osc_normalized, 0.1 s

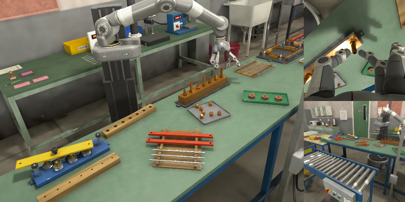R 78 709 139, 0 10 -100, 8 99 10, 21, tips 0 -23 175, 30 109 170, 0 22 177, -30 105 171. Base. Camera 1590 191 801, -87 2 -50, 7 99 -9

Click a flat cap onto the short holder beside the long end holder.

[0.053, -0.030, 0.108, 0.001, 0.000, 0.056, 0.65, 0.000, 0.000, 0.000, 0.000, -0.007, 0.000, 0.000, 0.010, 0.007, 0.000, 0.037, -0.024, 0.000, 0.000, 0.000]
